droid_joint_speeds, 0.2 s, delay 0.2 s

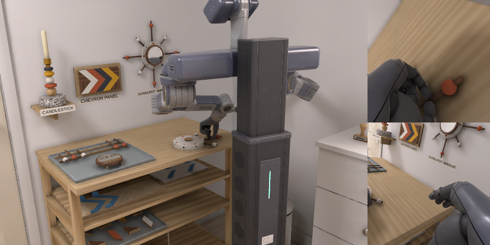R joints 58 77 -64 38 129 -95 -60, 545 -375 183, -7 59 -80, 64 64 42, 96, tips 15 -12 123, 21 106 124, 4 106 125, -13 107 122, -28 104 102. L joints -9 70 -93 79 35 -94 94, 459 -91 4, -2 13 -99, -99 -11 0, 0, tips 17 -36 106, 19 -54 108, 6 -43 74, -10 -40 66, -22 -39 60. Torso joints 540. Base. Camera -1068 642 580, 90 -35 -27, -37 -93 -3

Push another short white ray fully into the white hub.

[0.00, 0.00, 0.00, 0.00, 0.00, 0.00, 0.00, 0.00, 0.000, 0.000, 0.000, 0.000, 0.000, 0.000, 0.000, 0.000, 0.000, 0.000, 0.000, 0.000, 0.000, 0.000, 0.000, 0.00, 0.00, 0.00, 0.00, 0.00, 0.00, 0.00, 1.00, 0.000, 0.000, 0.000, 0.000, 0.005, -0.004, 0.000, -0.001, -0.009, 0.000, 0.000, -0.009, 0.000, -0.005, -0.009, 0.000, 0.000, 0.000, 0.00]
